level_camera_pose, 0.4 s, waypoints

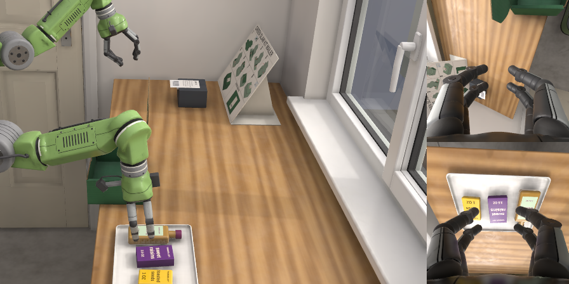R -113 840 1152, 12 99 2, -17 0 99, 64, tips 18 -41 147, 18 39 147, -18 39 147, -18 -39 147. L -233 661 1804, 40 92 7, -90 40 -17, 35, tips 18 25 146, 18 -25 147, -18 -26 146, -18 26 147. Base. Camera 954, 3 47 88, 100 -7 0
R472710538512599502483500599064t500500500i500500500m500500500r500500500 L442665701540592507410540483035t500500500i500500500m500500500r500500500 B500500500

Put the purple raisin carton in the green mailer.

R473715539510599502482500598067t500499500i500503500m500503500r500497500 L442665701539592507410539483034r500501499
